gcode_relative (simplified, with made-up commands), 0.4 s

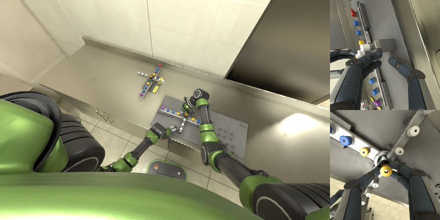R 538 -42 102, 3 -4 -100, 49 -87 5, 16, tips 0 -17 145, 12 17 146, -12 16 146. L 405 16 65, 56 -55 -62, -44 43 -79, 13, tips 0 16 145, 12 -14 146, -12 -14 146. Base. Camera 97 16 941, 46 12 -88, 24 -97 0

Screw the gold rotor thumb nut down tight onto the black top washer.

T1 G91 G1 X1.5 Y0.0 Z0.0 A0.0 B-0.3 C-42.0 S0.5
T1 M100 (thumb) 0.0 2.3 -1.1
T1 M100 (index) 0.0 -2.0 -0.7
T1 M100 (middle) 0.0 -2.0 -0.7
T2 G91 G1 X0.0 Y0.0 Z0.0 A0.0 B0.0 C0.0 S13.4
